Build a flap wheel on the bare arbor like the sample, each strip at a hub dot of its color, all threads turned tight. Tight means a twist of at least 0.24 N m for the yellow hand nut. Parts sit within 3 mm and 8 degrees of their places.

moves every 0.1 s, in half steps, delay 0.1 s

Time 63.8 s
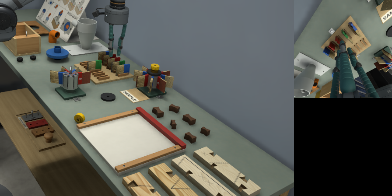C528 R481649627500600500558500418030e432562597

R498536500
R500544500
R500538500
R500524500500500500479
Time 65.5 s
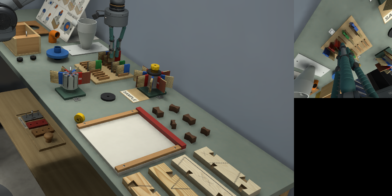C528 R481649627500600500558500418015e432563598

R472392457
R454410429
R441434407
R432458396
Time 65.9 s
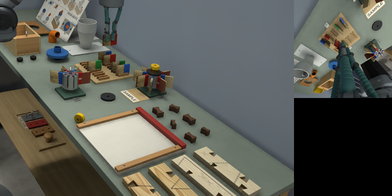C528 R474628616501600501558500418015e424550589

R429474390e421446440
R427488389
R427494389
R427500387
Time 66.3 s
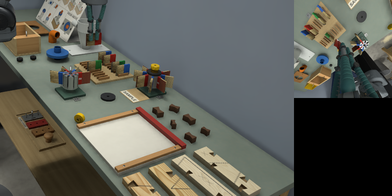C528 R459623594501600501558500418015e406537575

R429502386
R427502387
R429508388
R437536401
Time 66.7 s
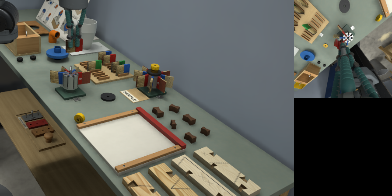C528 R444623570501600501558500418015e389533564

R447564420499502504500
R467570452
R485558480
R495534495
